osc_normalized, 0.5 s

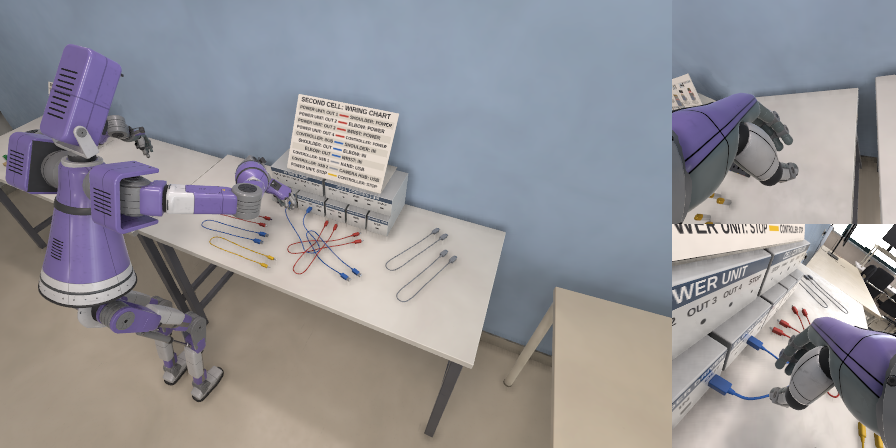R 523 -358 87, 11 -1 -99, 10 -99 2, 25, tips 15 26 124, 24 67 125, 6 67 126, -10 40 66. L 469 310 196, 7 -7 -99, -78 -62 -2, 25, tips 15 -27 124, 24 -67 125, 7 -67 125, -10 -41 66. Base. Camera -433 -1103 1113, 64 34 -69, 45 -89 -3

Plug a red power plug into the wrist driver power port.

[-0.036, -0.063, -0.017, 0.002, 0.002, 0.029, 0.48, 0.000, 0.000, 0.000, 0.000, 0.000, 0.000, 0.000, 0.000, 0.000, 0.000, 0.000, 0.000, 0.000, 0.000, 0.000, 0.000, 0.000, 0.000, 0.48, 0.000, 0.000, 0.000, 0.000, 0.000, 0.000, 0.000, 0.000, 0.000, 0.000, 0.000, 0.000, 0.000, 0.000, 0.000]
